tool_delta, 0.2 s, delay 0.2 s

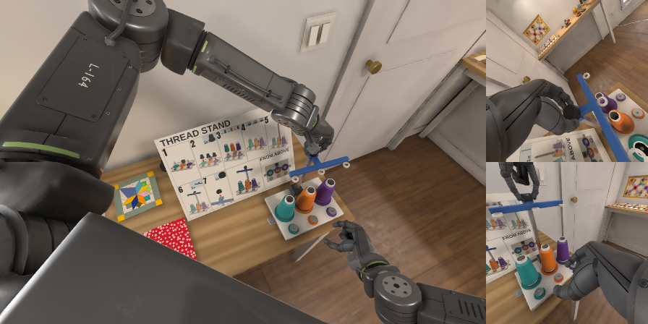R 230 581 169, -51 76 41, 62 0 78, 24, tips 12 13 104, 12 64 105, 5 36 63, -8 34 55, -18 33 50. L 187 472 357, 0 100 0, -90 0 -44, 23, tips 13 -21 104, 20 -56 105, 6 -56 105, -8 -33 54, -18 -33 48. Base. Head 23 56. Camera 739, 0 83 56, 100 0 0

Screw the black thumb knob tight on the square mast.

R500500500500500500501t500500500i500500500m500500500r500500500l500500500 L498500500500500523484t502478493i498512497m499512496r500500497l501500497 B500500500
